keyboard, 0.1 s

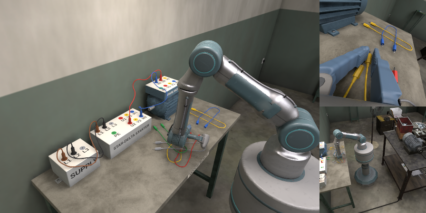R 185 706 960, 33 40 86, 94 -1 -35, 11. Base. Camera 731, 2 52 86, 100 -4 0

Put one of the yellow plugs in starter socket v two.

> a2 r23 s5 e3 j3 x11
